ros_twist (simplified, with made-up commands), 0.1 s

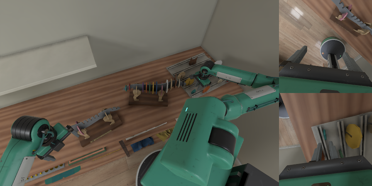R 205 -598 89, 0 1 -100, 88 -48 0, 22. L 477 252 381, -1 0 -100, 0 -100 0, 110. Base. Camera 122 159 994, 37 -41 -83, -78 -62 -4

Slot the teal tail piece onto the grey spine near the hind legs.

right_twist: {linear: {x: 0.000, y: 0.002, z: -0.006}, angular: {x: 0.00, y: 0.00, z: 0.00}}
right_gripper: {position: 0.022}
left_twist: {linear: {x: 0.000, y: 0.000, z: 0.000}, angular: {x: 0.00, y: 0.00, z: 0.00}}
left_gripper: {position: 0.110}
cmd_vel: {linear: {x: 0.000, y: 0.000}, angular: {z: 0.00}}
